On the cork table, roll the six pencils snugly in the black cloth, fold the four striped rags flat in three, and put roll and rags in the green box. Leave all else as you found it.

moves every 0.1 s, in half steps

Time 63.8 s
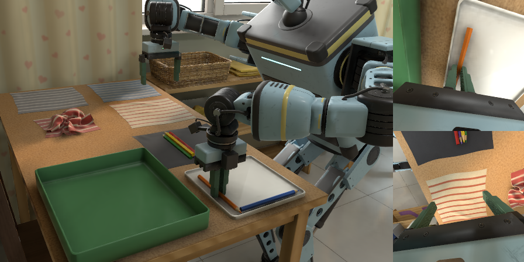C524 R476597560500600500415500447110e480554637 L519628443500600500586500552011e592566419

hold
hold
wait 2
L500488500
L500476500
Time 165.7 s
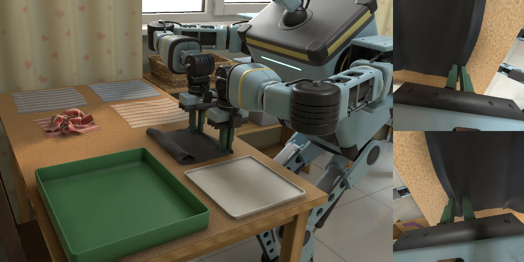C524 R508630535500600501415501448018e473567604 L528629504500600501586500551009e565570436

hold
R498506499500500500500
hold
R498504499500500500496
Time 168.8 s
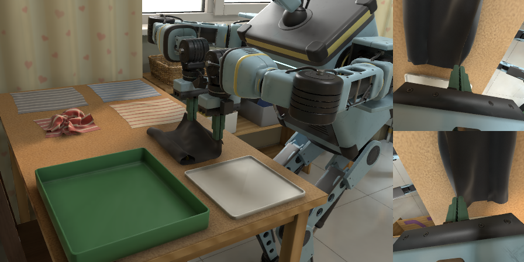C524 R502618533502600501415502448002e473561604 L521617499502600501585498552002e565564437

R471476485502500496500 L473476486502500496500
R470478485503500497500 L473478486502500496500
R470480485503500497500 L471480485502500496500
R470484483502500496500e501486492 L468482484504500495500
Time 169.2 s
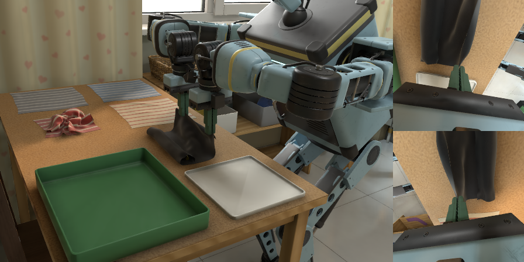C524 R496613529505600503415505448002e473559602 L515612496505600502585495552002e563562438

R467484481502500495500 L466484483504500495500
R462484481502500495500 L465486480502500495500
R462486481504500495500 L463488480502500495500
R463488480504500495500 L461488479502500496500
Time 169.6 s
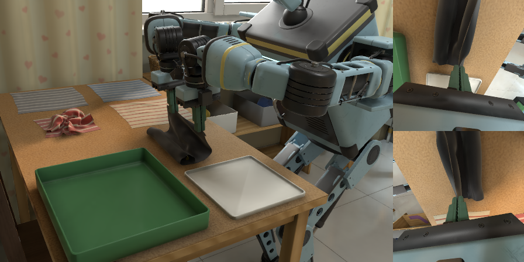C524 R488610525509600505415510448002e473558599 L507609492509599505585490552002e561561441

R463492480502500495500 L463490480502500496500
R465496480502500496500 L464494482504500495500
R466500483502500496500 L466500483e487492516
R466504483502500496500 L469504482502500496500e483496519
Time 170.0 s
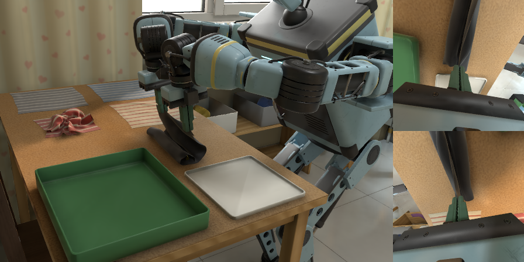C524 R481608521512599507415514449002e473558595 L499608488512599507585486551002e558560444

R469508482503500497500 L469506482502500496500e486504518
R468510484503500497500 L468510484502500495500e487506520
R470512485502500496500 L470514485
R471514485502500496500 L471516485502500496500
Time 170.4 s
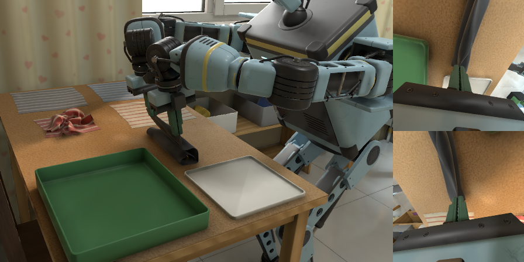C524 R474610517515598509416518449002e474560589 L492609484515598508584483551002e554561449

R474516484502500496500 L475516487502500496500
R478516486502500496500 L478516486503500497500
R481518489503500497500 L481516489
R482518490 L482518490501500498500
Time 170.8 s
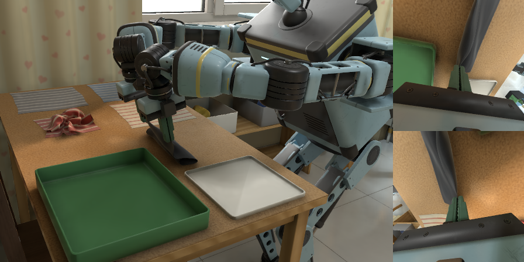C524 R469614514518598511417521449002e475562584 L487613481517598511584480551002e551563453

R484520491501500498500e504504482 L484520491502500496500
R485522494501500498500e504504486 L486522492
R488522493501500498500 L489522495501500498500
R492522494501500498500 L492522494501500498500
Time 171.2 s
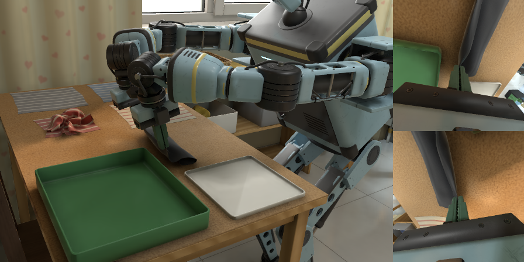C524 R466618513520597512417523449002e476564581 L484617480519597511583477550002e549565457

R495516498 L495516496
hold
L500498500
hold
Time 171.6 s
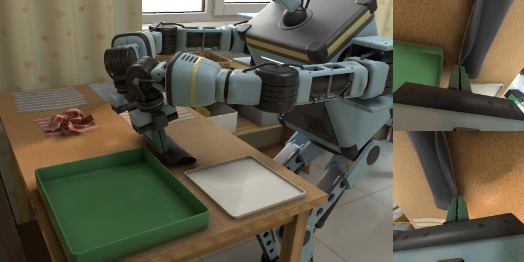C524 R465620512520597512417523449002e476565580 L484619479520597512583477550002e548567458

hold
hold
hold
hold
hold
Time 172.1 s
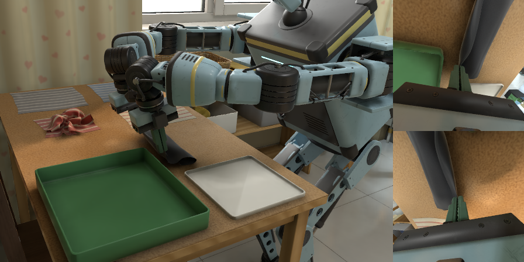C524 R465620512520597512417523449002e476565580 L484619479520597512583477550002e548567458

hold
hold
hold
hold
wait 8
